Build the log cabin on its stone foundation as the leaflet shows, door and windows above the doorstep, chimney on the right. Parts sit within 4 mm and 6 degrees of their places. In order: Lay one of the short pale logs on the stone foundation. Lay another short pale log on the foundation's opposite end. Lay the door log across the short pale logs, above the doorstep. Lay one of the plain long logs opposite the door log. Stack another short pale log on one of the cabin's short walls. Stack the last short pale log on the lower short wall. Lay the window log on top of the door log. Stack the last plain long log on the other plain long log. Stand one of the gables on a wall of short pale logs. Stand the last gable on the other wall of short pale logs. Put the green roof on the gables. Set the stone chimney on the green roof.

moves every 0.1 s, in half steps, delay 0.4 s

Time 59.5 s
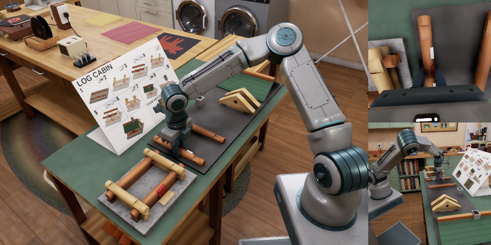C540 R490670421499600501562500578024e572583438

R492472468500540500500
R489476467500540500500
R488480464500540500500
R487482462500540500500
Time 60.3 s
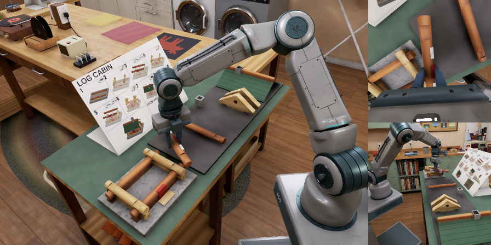C540 R487654411499600501591500541024e570573427

R486490460500540500500
R488492459500540500500
R485492458500540500500
R487494458500538500500
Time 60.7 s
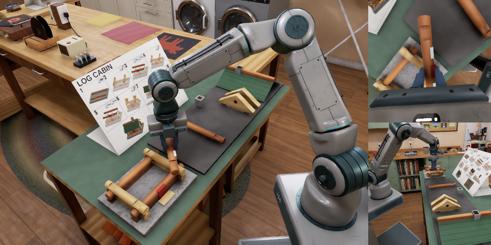C540 R484651402499600500599501511024e566569419

R488494459500538500500
R488494459500540500500
R485496458500540500500
R485498458500538500500
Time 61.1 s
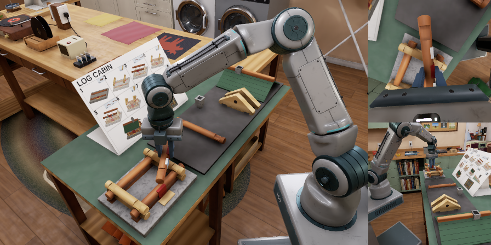C540 R482650394499600500599501486024e564567414

R485502452500538500500
R486508449501534502500
R487520458501522502500
R493530475
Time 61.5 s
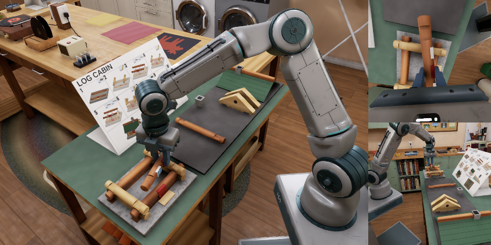C540 R479649386499600500591501460024e560565408

R498524490
hold
R502500499
hold
